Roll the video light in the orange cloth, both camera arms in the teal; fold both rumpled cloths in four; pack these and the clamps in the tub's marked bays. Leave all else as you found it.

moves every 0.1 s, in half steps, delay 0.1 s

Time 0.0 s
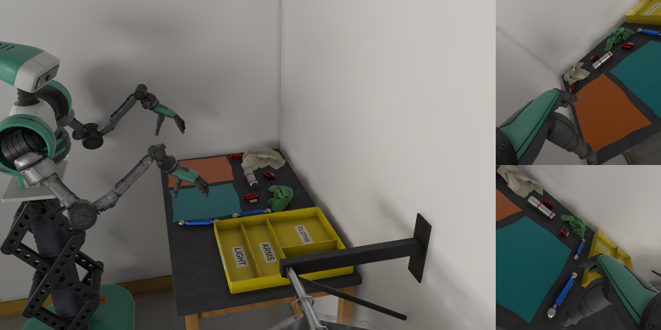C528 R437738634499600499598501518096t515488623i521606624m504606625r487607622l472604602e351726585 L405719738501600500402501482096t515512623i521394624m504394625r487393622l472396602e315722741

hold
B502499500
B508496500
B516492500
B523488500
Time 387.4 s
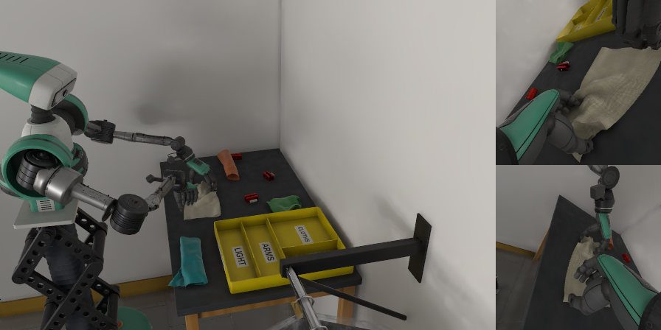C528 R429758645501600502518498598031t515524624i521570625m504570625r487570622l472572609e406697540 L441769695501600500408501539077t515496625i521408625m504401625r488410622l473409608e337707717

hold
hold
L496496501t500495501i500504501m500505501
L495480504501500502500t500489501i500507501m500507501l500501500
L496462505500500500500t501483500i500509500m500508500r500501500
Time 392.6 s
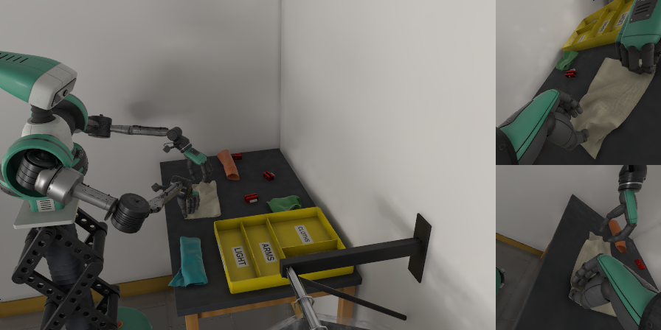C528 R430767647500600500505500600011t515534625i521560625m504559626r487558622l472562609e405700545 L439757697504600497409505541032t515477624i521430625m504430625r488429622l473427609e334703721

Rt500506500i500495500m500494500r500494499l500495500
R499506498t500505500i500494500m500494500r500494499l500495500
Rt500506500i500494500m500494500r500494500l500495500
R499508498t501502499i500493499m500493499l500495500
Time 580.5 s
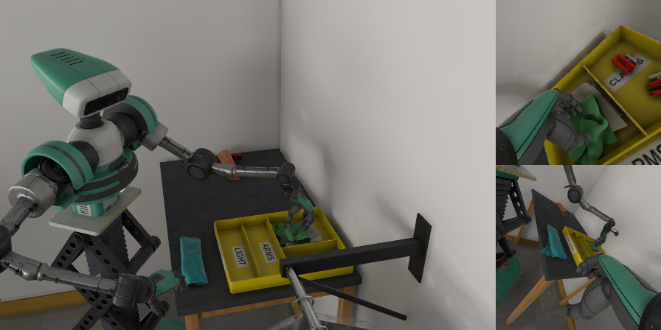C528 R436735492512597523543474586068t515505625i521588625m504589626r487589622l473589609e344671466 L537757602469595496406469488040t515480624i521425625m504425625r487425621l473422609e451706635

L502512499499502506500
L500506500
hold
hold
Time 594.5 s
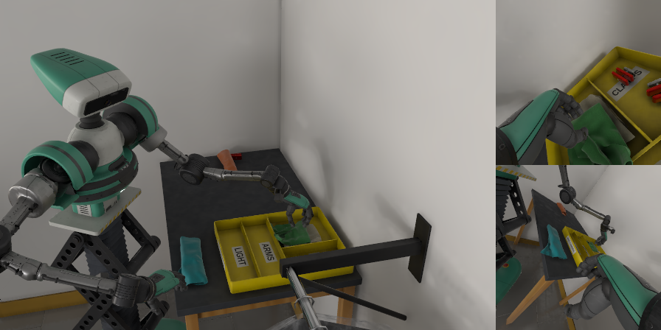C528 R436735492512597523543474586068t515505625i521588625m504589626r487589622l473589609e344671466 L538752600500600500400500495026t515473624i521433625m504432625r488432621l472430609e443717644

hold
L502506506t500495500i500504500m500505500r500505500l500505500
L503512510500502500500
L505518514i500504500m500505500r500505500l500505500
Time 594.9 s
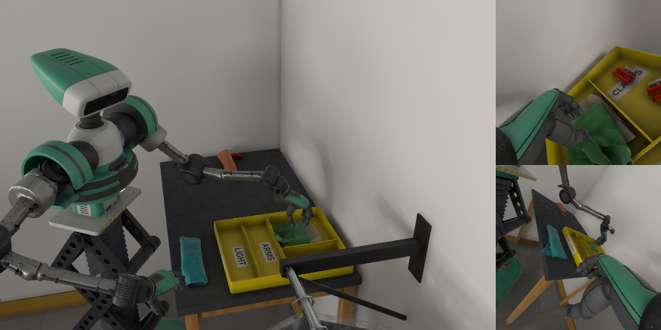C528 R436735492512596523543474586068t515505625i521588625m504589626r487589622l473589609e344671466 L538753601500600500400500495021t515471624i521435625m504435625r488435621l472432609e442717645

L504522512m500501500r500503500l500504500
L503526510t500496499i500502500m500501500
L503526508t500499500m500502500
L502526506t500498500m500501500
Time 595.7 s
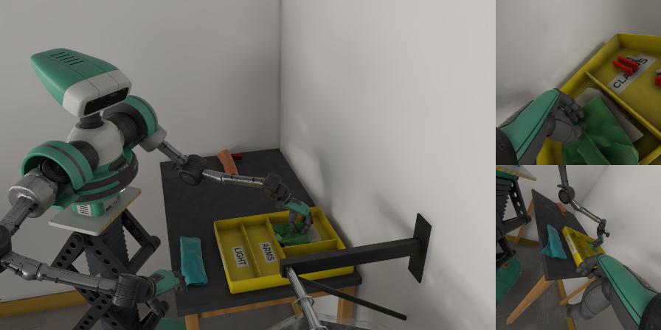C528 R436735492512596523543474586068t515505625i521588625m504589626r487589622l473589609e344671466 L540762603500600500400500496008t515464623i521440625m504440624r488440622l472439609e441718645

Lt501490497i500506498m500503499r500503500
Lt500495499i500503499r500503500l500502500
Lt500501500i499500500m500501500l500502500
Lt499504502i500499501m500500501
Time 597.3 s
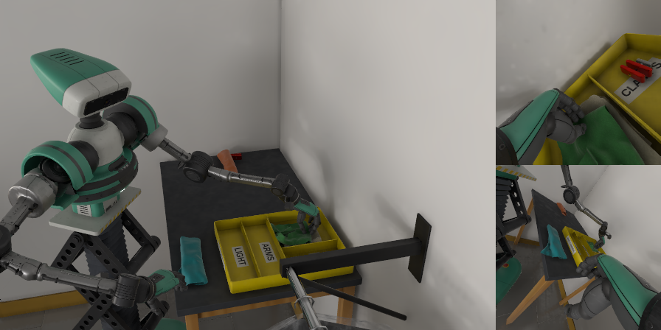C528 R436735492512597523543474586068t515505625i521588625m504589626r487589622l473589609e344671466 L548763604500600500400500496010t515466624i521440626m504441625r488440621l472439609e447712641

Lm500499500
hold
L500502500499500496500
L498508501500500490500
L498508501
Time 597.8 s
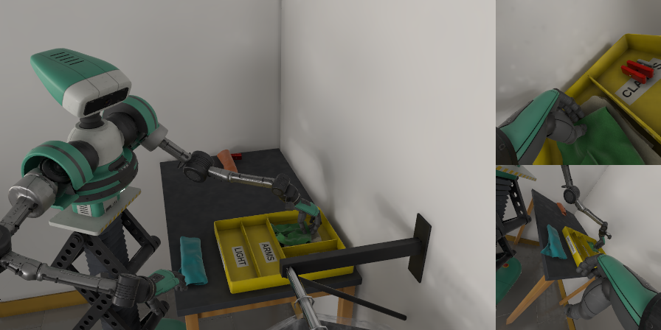C528 R436735492512596523543474586068t515505625i521588625m504589626r487589622l473589609e344671466 L548763604501600500400501496011t515466625i521440625m504440626r488439622l472437609e447712641

hold
L500500500499500498500
hold
L500500500t500501500
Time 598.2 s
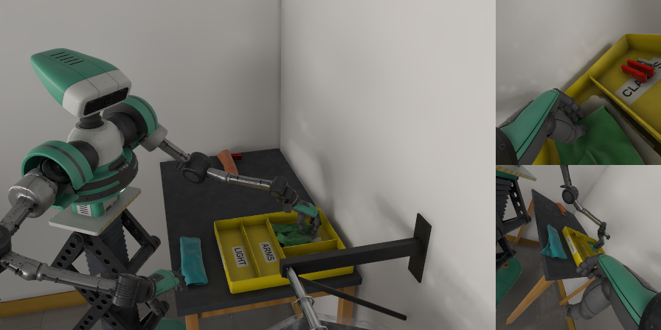C528 R436735492512596523543474586068t515505625i521588625m504589626r487589622l473589609e344671466 L548765604505600500400505496011t515466625i521440625m504440626r488439622l472437609e445714642

hold
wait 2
L500502500
Lt500500499
L500502500
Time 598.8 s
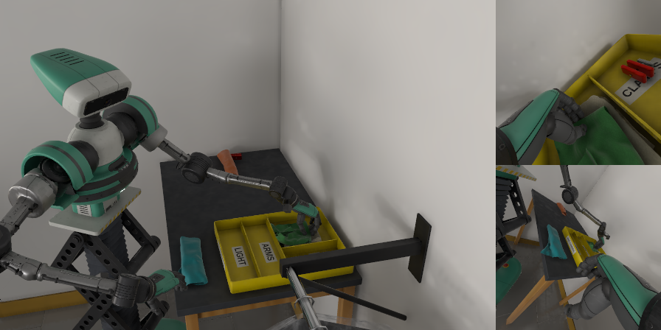C528 R436735492512596523543474586068t515505625i521588625m504589626r487589622l473589609e344671466 L548765604505600500400505496012t515467625i521440625m504440626r488439622l472437609e445714642

L500502500
L503502500
L507502502
L510502503t500500501
L512502503
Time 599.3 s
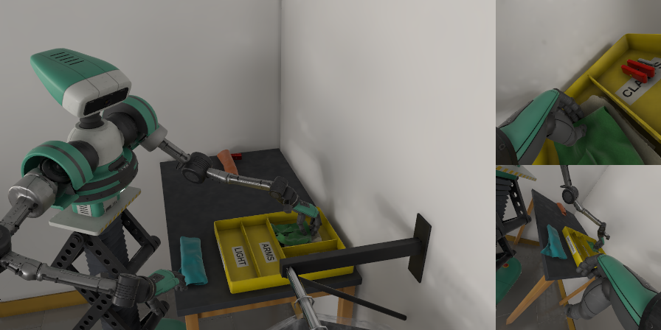C528 R435735492512596523543474586068t515505625i521588625m504589626r487589622l473589609e344671466 L549765604505600500400505496013t515467624i521440625m504439626r488439622l472437609e446714641

L514500502t501499501
L514502502
L515502504
L515502504
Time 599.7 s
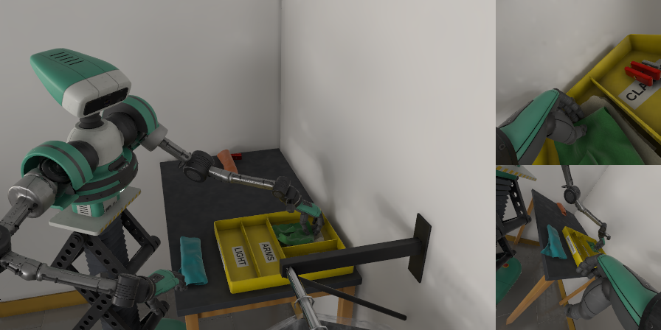C528 R435735492512596523543474586068t515505625i521588625m504589626r487589622l473589609e344671466 L551765604505600500400505496013t515467625i521440625m504439626r488439622l472437609e448711640

L512502503t500498499
L510502503
L510502503
L508500501
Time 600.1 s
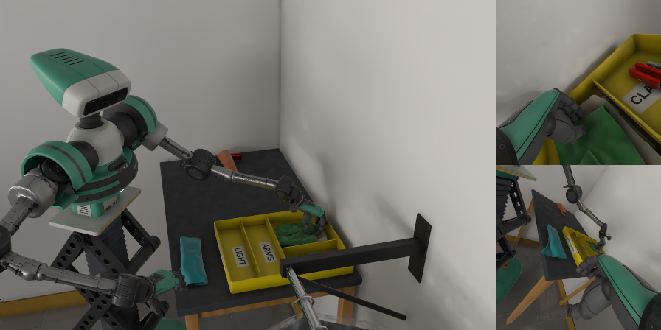C528 R435735492512596523543474586068t515505625i521588625m504589626r487589622l473589609e344671466 L554765605505600500400505496012t515466624i521440625m504439626r488439622l472437609e449709638

hold
hold
hold
L500488500t500505500i500495500m500496500r500496500l500495500
L500474500t500512500i500490500m500490500r500490500l500491500
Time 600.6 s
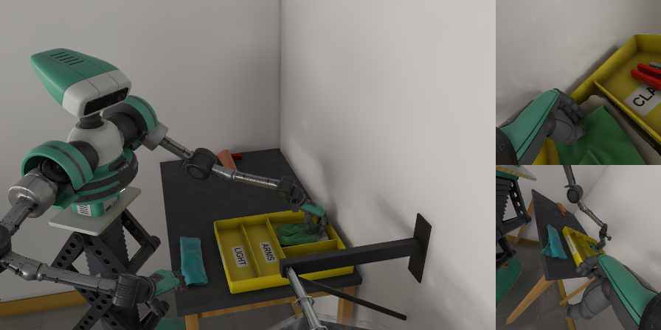C528 R435735492512596523543474586068t515505625i521588625m504589626r487589622l473589609e344671466 L555765605505600500400505496011t515466624i521440625m504439626r488439622l472437609e450708637

L498462501501504502500t500517500i500487500m500487500r500489500l500487500
L494458499500508503500t500511500r500491500
L492456499499518506500t500504500
L487460500500526507500
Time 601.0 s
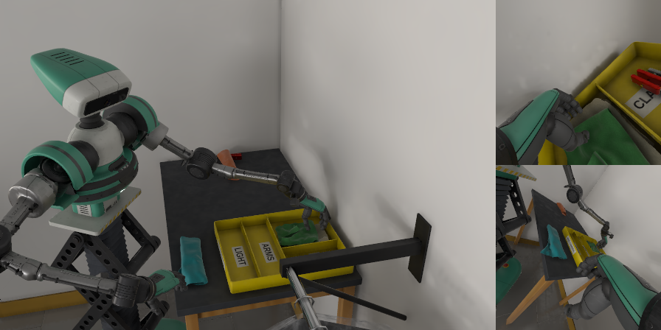C528 R436735492512596523543474586068t515505625i521588625m504589626r487589622l473589609e344671466 L554759605504600500400504499039t515481624i521427625m504427626r488428622l472424609e450708639

L483464500502532509500
L480472500501532512500
L479482498501532512500
L478490497503532510500
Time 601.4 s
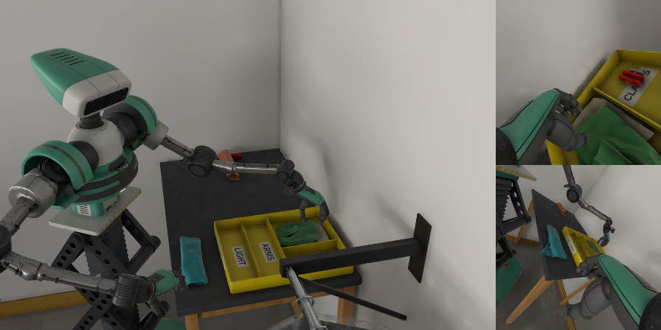C528 R436735492512596523543474586068t515505625i521588625m504589626r487589622l473589609e344671466 L551752605499600501402498518040t515481624i521426625m504426626r488426622l472423609e450708643

L476496498503532510500
L474496499502532509500
L474496499502528509500
L476498498503526508500
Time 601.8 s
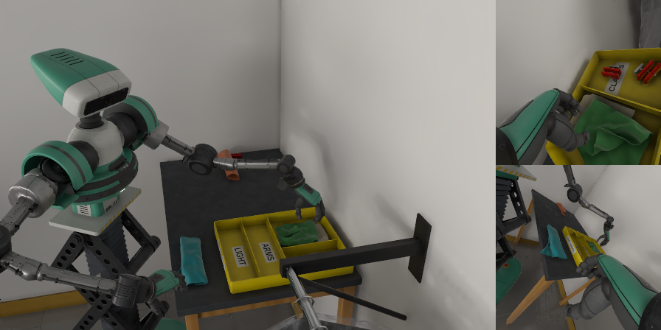C528 R436735492512596523543474586068t515505625i521588625m504589626r487589622l473589609e344671466 L546750604492600504409491540040t515481624i521426625m504426626r488426622l472423609e451707646

L482498499502522506500
L484500499501516504500
L490500500
L496500501501502502500
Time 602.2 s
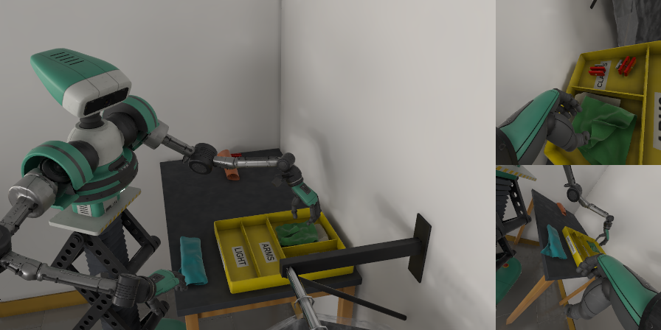C528 R436735492512596523543474586068t515505625i521588625m504589626r487589622l473589609e344671466 L542750604489599507416487553040t515481624i521426625m504426626r488426622l472423609e451707647

L500498500
hold
hold
L498506497501500502500
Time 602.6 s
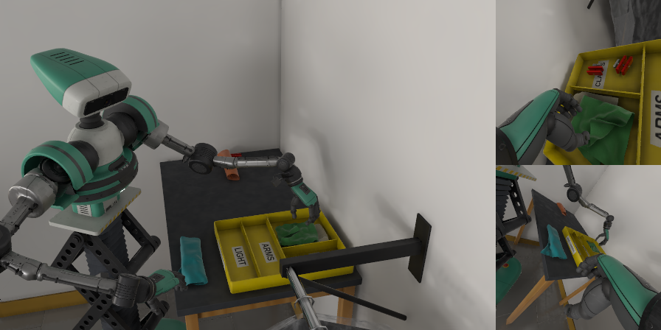C528 R436735492512597523543474586068t515505625i521588625m504589626r487589622l473589609e344671466 L541750604489599508417486554040t515481624i521426625m504426626r488426622l472423609e451707647

L495514494502500503500
L493522490502502506500
L493528490502502506500
L495530494504500505500
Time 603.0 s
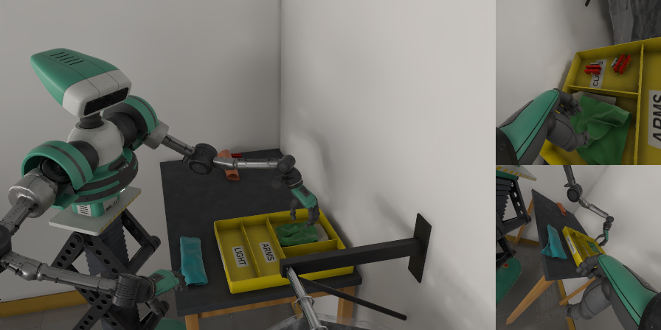C528 R436735492512597523543474586068t515505625i521588625m504589626r487589622l473589609e344671466 L540752603486599509418484554040t515481624i521426625m504426626r488426622l472423609e451707646

L496530498504500505500
L497522500
L497516500501500502500
L498508501
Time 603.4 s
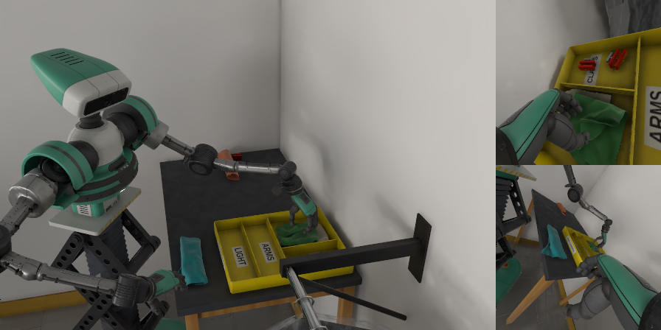C528 R436735492512597523543474586068t515505625i521588625m504589626r487589622l473589609e344671466 L539758603483598511419480554040t515481624i521426625m504426626r488426622l472423609e451706643

hold
hold
L497500502t500495500i500504500m500506500r500505500l500504500
L492500506
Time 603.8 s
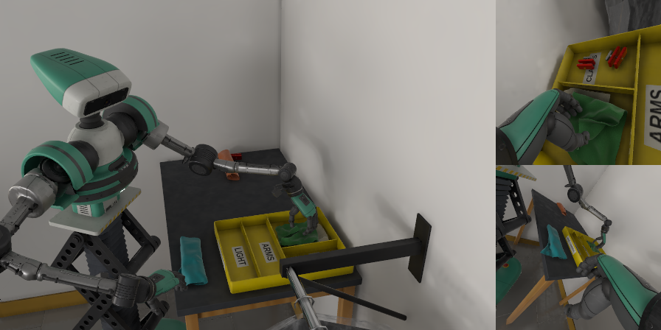C528 R436735492512597523543474586068t515505625i521588625m504589626r487589622l473589609e344671466 L539759603483598511418479554040t515481624i521426625m504426626r488426622l472423609e451706643

L490500507t500495500i500504500m500506500r500505500l500504500
L492500506t500496500i500504500m500506500r500505500l500505500
L495500504t500496500i500504500m500506500r500505500l500505500
Lt500496500i500504500m500506500r500505500l500505500
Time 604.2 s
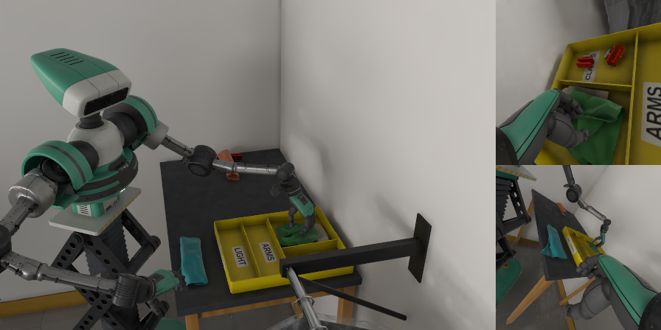C528 R436735492512597523543474586068t515505625i521588625m504589626r487589622l473589609e344671466 L537760604483598511418479554026t515474624i521432625m504434626r488433622l473429609e450708645

Lt500496500i500504500m500506499r500505500l500505500
L499498498t500496500i500504500m500506499r500505500l500505500
Lt500496500i500504500m500505500r500505500l500506500
Lt500496500i500504500m500504500r500505500l500506500
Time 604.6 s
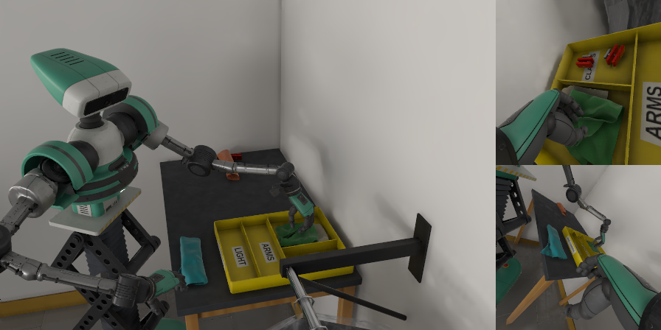C528 R436735492512596523543474586068t515505625i521588625m504589626r487589622l473589609e344671466 L537759604483598511418479554017t515470624i521436625m504441625r488438622l473435609e450708645

Lt500496500i500505500m500505500r500505500l500506500
Lt499496500i500505500m500505500r500505500l500506500
Lt499495500i500505500m500505500r500505500l500506500
Lt500495500i500505500m500505500r500505500l500506500
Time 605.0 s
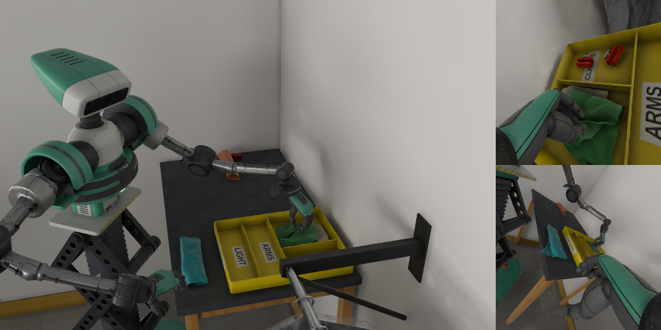C528 R436735492512596523543474586068t515505625i521588625m504589626r487589622l473589609e344671466 L537759604483598511418479554006t515466624i521442625m504447625r488445622l472443610e450709645

Lt500495500i500505500m500505500r500505500l500506500
Lt500495500i500505500r500505500l500505500
Lt500493499i500506499
Lt500491499i500507499
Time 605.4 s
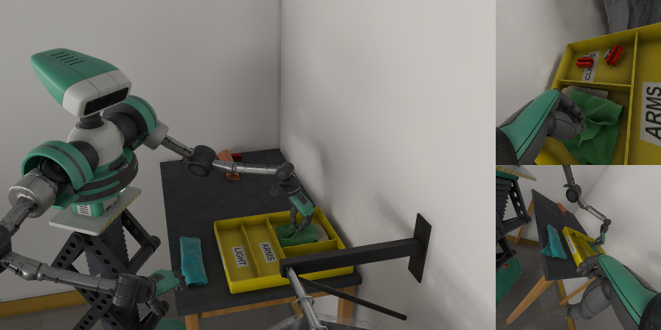C528 R436735492512596523543474586068t515505625i521588625m504589626r487589622l473589609e344671466 L537759604483598511418479554000t515463626i521447626m503451626r488452622l472450610e450708645

Lt500493498i500503499m501503498
Lt501489496i499506498m501504498
Lt502483494i499509497m501505498
Lt502482494
Lt502482494m500504498
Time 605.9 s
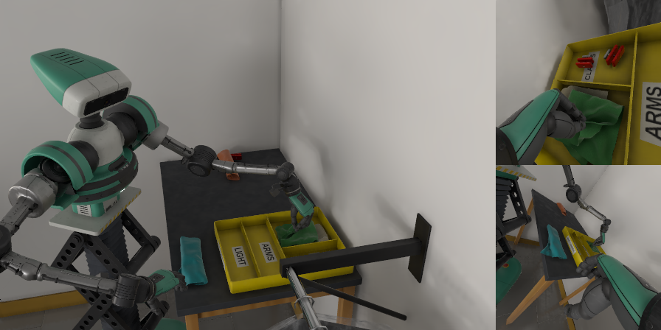C528 R436735492512597523543474586068t515505625i521588625m504589626r487589622l473589609e344671466 L537759604483598511418479554000t515459625i521450626m504453626r488453622l472451610e450708645

hold
L498498501
L498490504498500497500
L493480508495500494500
L487474512493500490500
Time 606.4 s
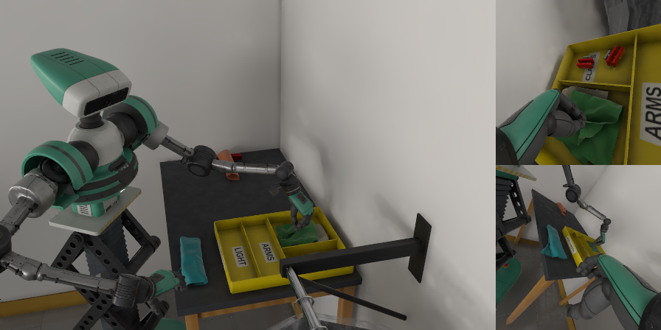C528 R436735492512596523543474586068t515505625i521588625m504589626r487589622l473589609e344671466 L537758604484598510418481554000t515458625i522449626m504453626r488453622l472451610e449709646

L482474516492500486500
L477484520490498483500
L474494522488498481500
L469500526486500481500
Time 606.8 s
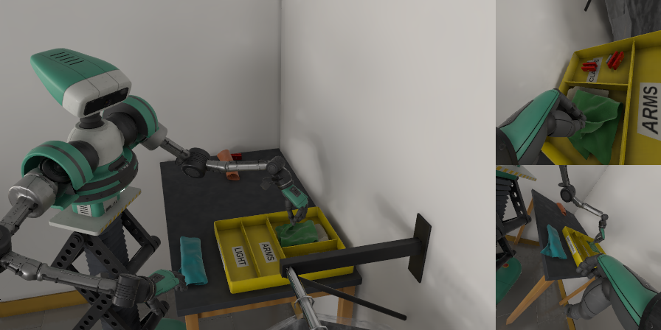C528 R436735492512596523543474586068t515505625i521588625m504589626r487589622l473589609e344671466 L533754607495600504417493555000t515458625i522449626m504453626r488453622l472451610e443715654

L468502527486500481500
L470506527487500480500
L472510523487500480500
L473518520488500481500
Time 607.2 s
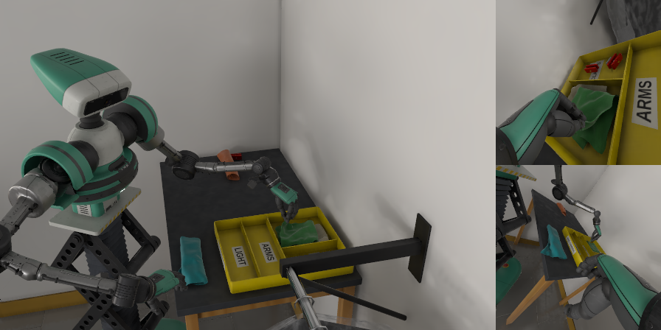C528 R436735492512596523543474586068t515505625i521588625m504589626r487589622l473589609e344671466 L528755612509599494417510555000t514457625i522449626m504453626r488453622l472451610e432722664

L473524518488500481500
L478526514489500486500
L484524512493500490500
L489522508495500494500
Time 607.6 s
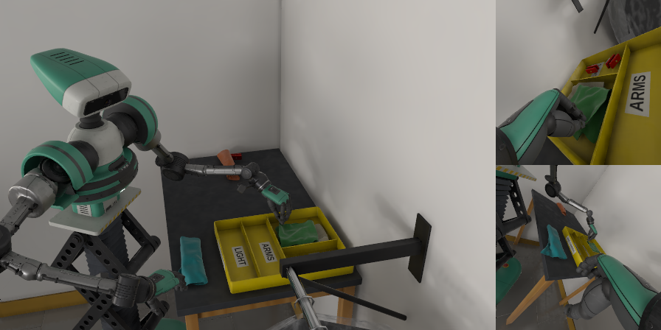C528 R435735492512596523543474586068t515505625i521588625m504589626r487589622l473589609e344671466 L523759615520597486419524553000t514457625i522450626m504453626r488453622l472451610e420727670

L492518506496500495500
hold
hold
hold
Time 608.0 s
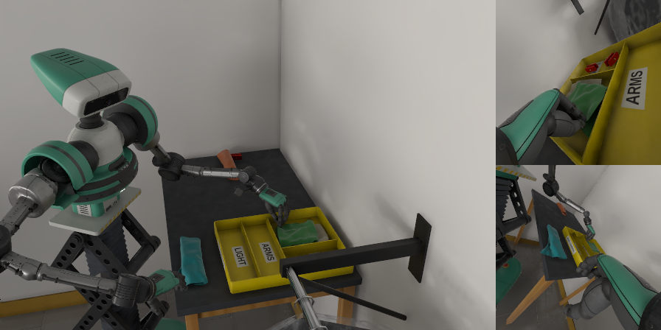C528 R436735492512596523543474586068t515505625i521588625m504589626r487589622l473589609e344671466 L522762616523596484420528553000t514457625i522450626m504453626r488453622l472451610e416728671

hold
Lt502486495i498507497m501503498r500499500l500499500
Lt501497497i499499499m500494500r499492500l500496500
Lt501509499i500489500m500487500r499482502l499486500
Lt501515500i500487500m500484500r500487500l499483501
Lt501516501i500487500r501492499l500489500
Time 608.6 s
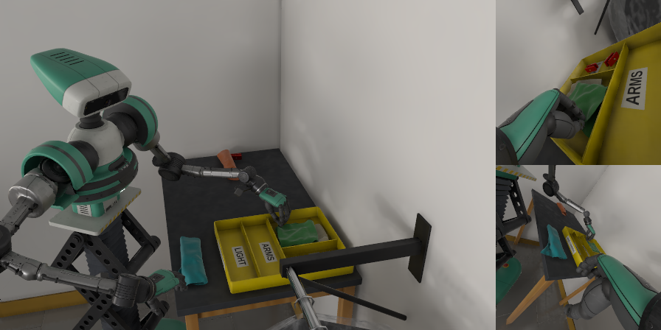C528 R436735492512597523543474586068t515505625i521588625m504589626r487589622l473589609e344671466 L522762616523596485420527553000t514458623i521446626m504447625r487444622l472446610e416728671

Lt500508501i500494500r501496499l501493499
hold
hold
hold
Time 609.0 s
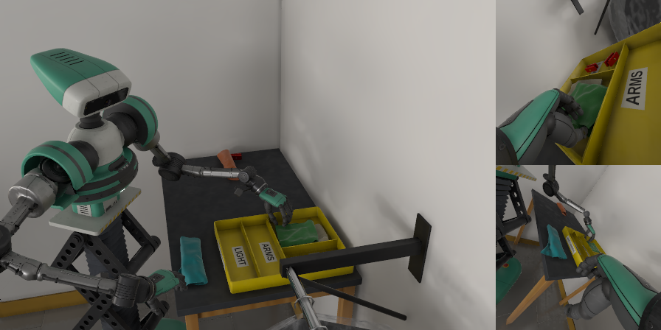C528 R436735492512597523543474586068t515505625i521588625m504589626r487589622l473589609e344671466 L522762616523596484420527553023t515472625i521434626m504435626r488435622l473433609e416728671

hold
L500484500t500503500i500497500m500496500r500496500l500496500
L502466499t500509500i500491500m500490500r500490500l500491500
L506448501502496503500t500513500i500487500m500486500r500488500l500489500
L510440503506492508500r500490500l500491500
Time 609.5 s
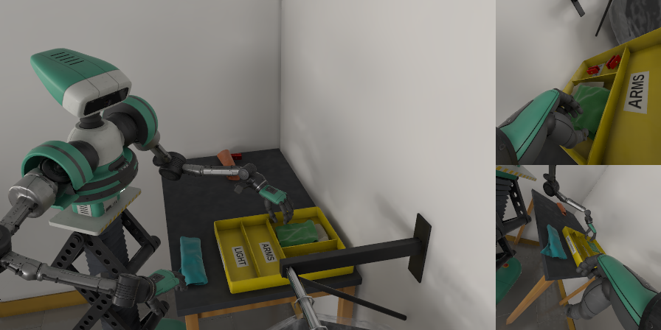C528 R436735492512597523543474586068t515505625i521588625m504589626r487589622l473589609e344671466 L522759616523596484420528553030t515475625i521431626m504431626r488430622l473428609e417727672

L515436506510488513500l500494500
L517436510508484514500
L516440521507482512500l500499500
L513446530503480508500
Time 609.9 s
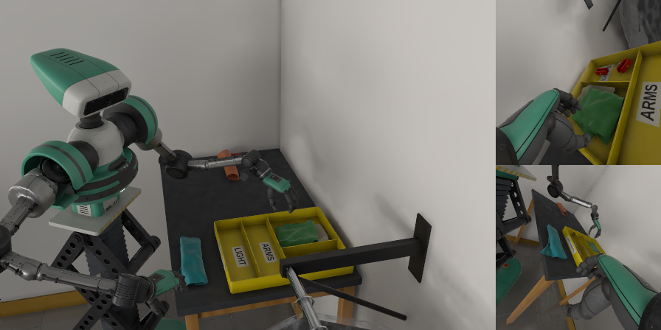C528 R436735492512597523543474586068t515505625i521588625m504589626r487589622l473589609e344671466 L525745618516598492413518546050t515485625i521421626m504420626r488421622l473418609e424725670

L508458534504484505500
L505472526502488503500
L502486516
L501494504
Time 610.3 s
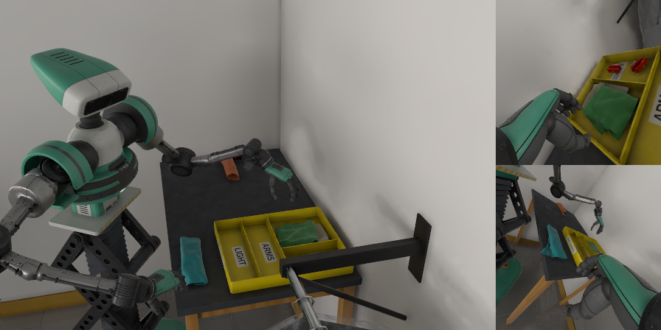C528 R435735492512597523543474586068t515505625i521588625m504589626r487589622l473589609e344671466 L527738624513599495408514537050t515486625i521421626m504420626r488420622l473418609e428722670

hold
hold
hold
L505506494498494501500t500505500i500495500m500495500r500495500l500495500
L510512487498490501500t500511500i500489500m500490500r500489500l500492500
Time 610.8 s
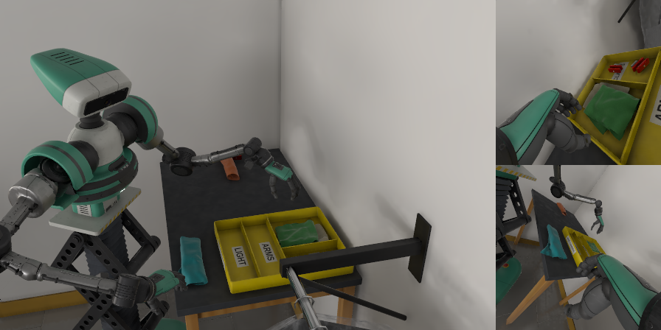C528 R436735492512596523543474586068t515505625i521588625m504589626r487589622l473589609e344671466 L527737624513599495408514537050t515486625i521421626m504420626r488420622l473418609e428722671

L514518479500486503500t500515500i500485500m500485500r500485500l500489498
L516522475501482502500t500517500i500483500m500483500r500483500l500489496
L518526474501480502500t500515499m500485499r500486499l499488494
L515528476501480502500i500492499r500491499l500492496
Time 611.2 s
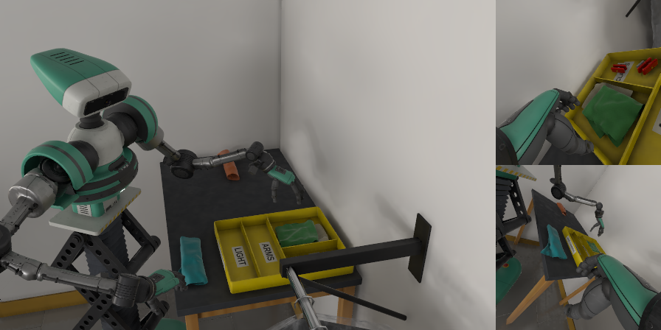C528 R436735492512597523543474586068t515505625i521588625m504589626r487589622l473589609e344671466 L529741620512599496405513528083t515502625i521404626m504404626r488404622l473406607e430723666

L514528479500482503500l499494497
L511528482500482503500m500499500
L510530483501484502500
L508532484501488502500
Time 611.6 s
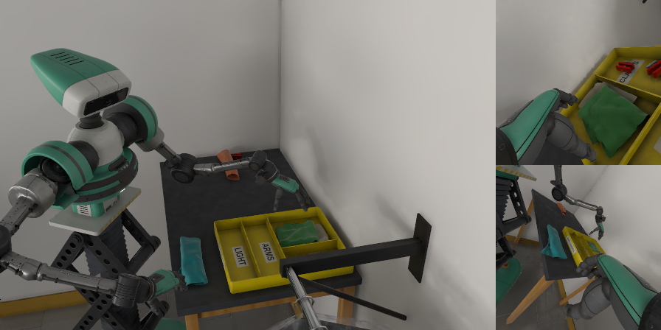C528 R436735492512597523543474586068t515505625i521588625m504589626r487589622l473589609e344671466 L532746616510599498402510515096t515510624i521397625m504395625r488395621l472398604e431724659

L508536487501490502500
L506536488501490502500
L504528492501492502500
L502520493500494500500
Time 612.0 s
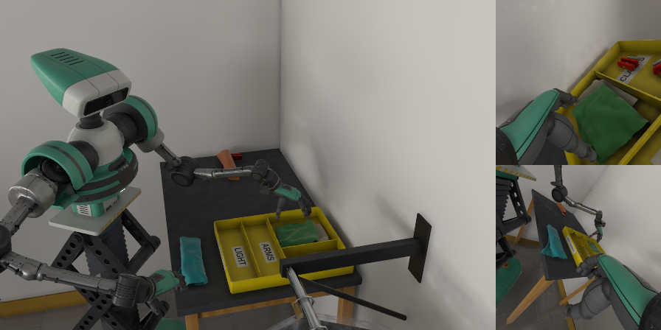C528 R436735492512597523543474586068t515505625i521588625m504589626r487589622l473589609e344671466 L534754613509600499401509507096t515510623i521397625m504395625r488395621l472397603e432725654

hold
hold
hold
hold
L500512500
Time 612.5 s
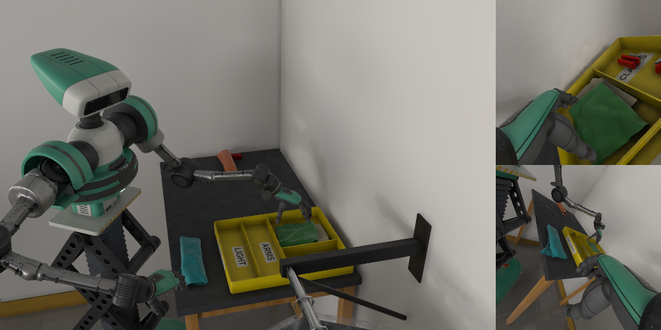C528 R436735492512597523543474586068t515505625i521588625m504589626r487589622l473589609e344671466 L534756612509600499401509504096t515510623i521397625m504395625r488395621l472397603e431725653

L500522500
L500528500
L500526500
L500528500
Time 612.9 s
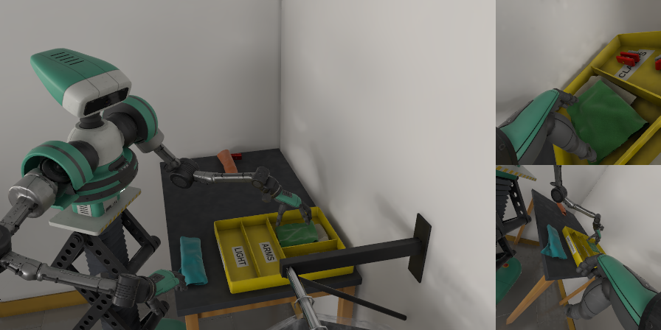C528 R436735492512596523543474586068t515505625i521588625m504589626r487589622l473589609e344671466 L534760612509600499400509504096t515511623i521397625m504395625r488395621l472397603e431725653

L498526501
L498516501
hold
L500500500
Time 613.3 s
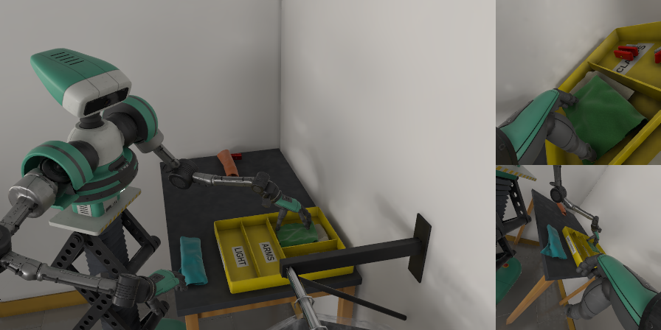C528 R436735492512596523543474586068t515505625i521588625m504589626r487589622l473589609e344671466 L534765612509600499400509504096t515511623i521397625m504395625r488395621l472397603e430726652

L500500500
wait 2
L500500500
L500502500
hold
L501502502
L504502502
